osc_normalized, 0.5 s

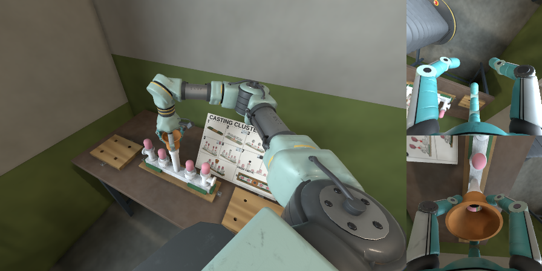R 533 -234 239, 0 0 -100, -6 100 0, 50, tips 0 -33 146, 28 17 146, -29 16 146. L 400 371 322, 0 0 -100, 11 99 0, 63, tips 0 40 146, 34 -19 146, -34 -20 146. Base. Head -38 42. Camera 92 -51 696, 58 -46 -67, -62 -79 0

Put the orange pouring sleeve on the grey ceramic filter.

[-0.001, -0.001, -0.081, 0.000, 0.000, 0.000, 0.51, 0.000, 0.000, 0.000, 0.000, 0.000, 0.000, -0.002, 0.009, 0.006, 0.000, 0.000, 0.000, 0.000, 0.000, 0.000, 0.12, 0.000, 0.000, 0.000, 0.000, 0.000, 0.000, 0.000, 0.000, 0.000, 0.000, 0.000, 0.000, 0.000, 0.000]
